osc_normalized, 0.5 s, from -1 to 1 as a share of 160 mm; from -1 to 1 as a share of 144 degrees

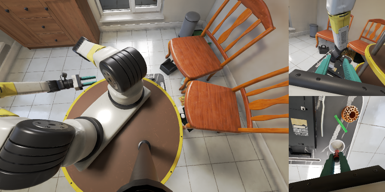R 421 -312 386, 31 -14 -94, 42 91 0, 16. L 456 -98 706, -39 -85 -34, -91 42 0, 40. Camera -99 -43 1375, 23 -28 -93, -77 -64 0

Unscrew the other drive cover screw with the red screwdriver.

[-0.058, 0.032, -0.230, 0.000, 0.000, 0.000, 0.99, 0.000, -0.001, 0.000, 0.000, 0.000, 0.000, 0.27]
